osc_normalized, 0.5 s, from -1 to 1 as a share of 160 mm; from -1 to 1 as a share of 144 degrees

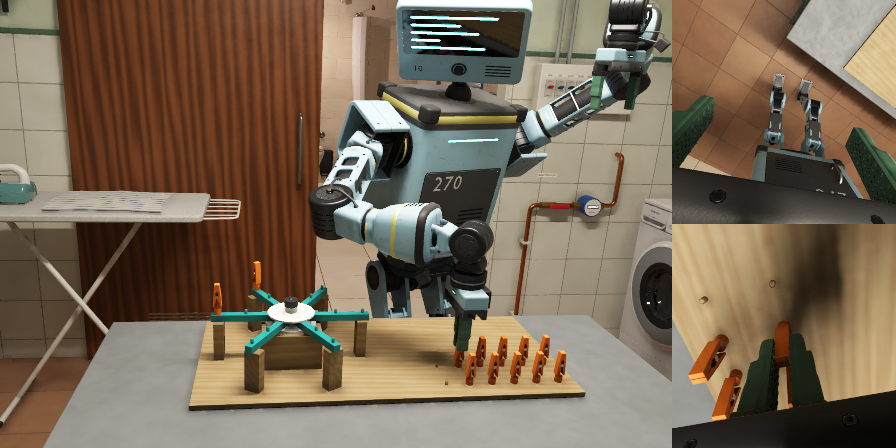R 515 -331 924, 0 0 -100, -93 36 0, 11. L 404 154 1373, 0 0 -100, 0 -100 0, 110. Base. Camera 1293 -1052 1445, -84 47 -27, 47 88 4

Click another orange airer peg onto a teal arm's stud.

[-0.040, -0.072, 0.244, 0.000, 0.000, 0.000, 1.00, 0.000, 0.000, 0.000, 0.000, 0.000, 0.000, -1.00, 0.000, 0.000, 0.000]
